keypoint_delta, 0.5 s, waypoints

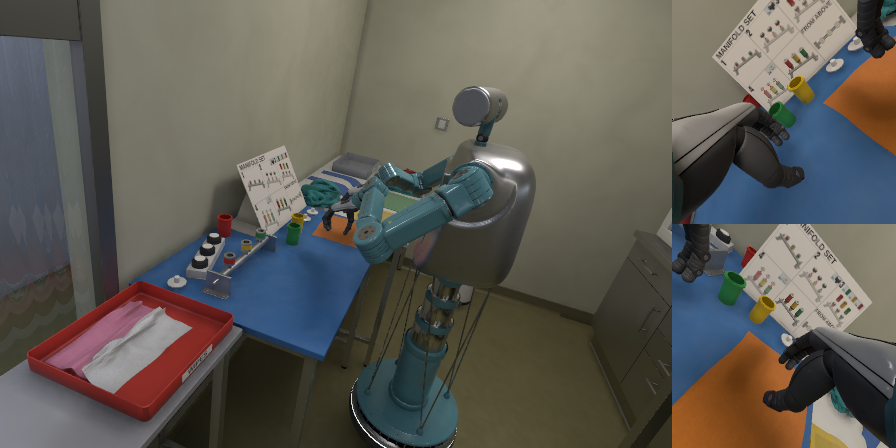R 178 612 1484, -2 100 1, -94 -2 33, 48, tips 15 15 124, 21 78 125, 4 78 125. L 114 612 1298, -2 100 1, 94 2 -33, 47, tips 15 -16 124, 21 -78 126, 4 -78 125. Base. Camera 724, 7 41 91, 98 -17 0

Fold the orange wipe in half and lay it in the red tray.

R500500499504500499496500502t500500500i500500500m500500500 L500500499504500499496500502t500500500i501499500m500500500 B500405499
